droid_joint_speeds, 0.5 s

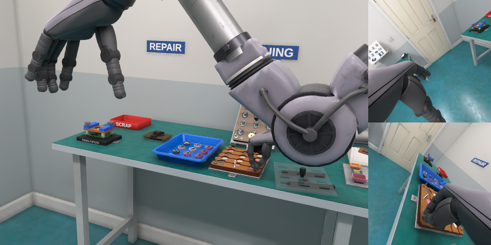R joints -16 -1 100 -27 -42 31, 409 -320 46, 14 -13 -98, 93 -32 18, 0, tips 15 40 124, 21 52 125, 5 53 125, -11 40 63, -27 38 57. L joints 33 -2 107 -2 -103 -1, 580 258 348, 0 0 -100, -100 0 0, 96, tips 15 12 123, 26 -105 124, 5 -106 125, -16 -106 122, -40 -102 103. Torso joints 552. Base. Camera 254 633 421, 38 -89 -25, -91 -41 4

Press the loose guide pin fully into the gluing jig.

[-0.01, 0.00, -0.04, -0.03, 0.05, 0.03, 1.00, 0.000, 0.000, 0.000, 0.000, 0.000, 0.000, 0.000, 0.000, 0.000, 0.000, 0.000, -0.004, 0.000, 0.001, -0.002, 0.00, 0.00, 0.00, 0.00, 0.00, 0.00, 0.00, 0.000, 0.000, 0.000, 0.000, 0.000, 0.000, 0.000, 0.000, 0.000, 0.000, 0.000, 0.000, 0.000, 0.000, 0.000, 0.000, 0.000, 0.000, 0.000]
